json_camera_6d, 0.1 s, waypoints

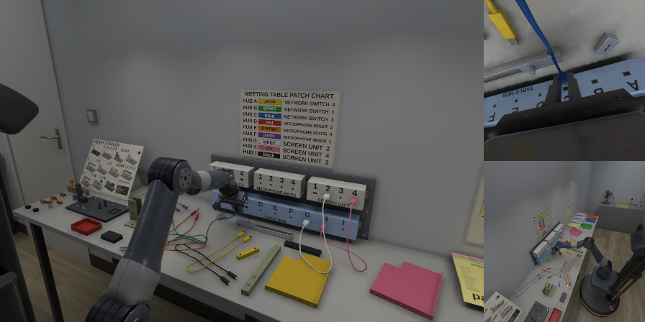R -14 215 1246, 25 67 70, -88 -13 45, 15. Base. Camera 640, -1 -96 -29
{"arm": {"position": [-0.014, 0.215, 1.246], "rotation": [-0.392, 0.734, -0.555, -0.884, -0.134, 0.448], "gripper": 0.015}, "base": [0.000, 0.000, 0.000]}

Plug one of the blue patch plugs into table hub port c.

{"arm": {"position": [-0.010, 0.212, 1.247], "rotation": [-0.385, 0.740, -0.552, -0.887, -0.130, 0.444], "gripper": 0.000}, "base": [0.000, 0.001, 0.000]}
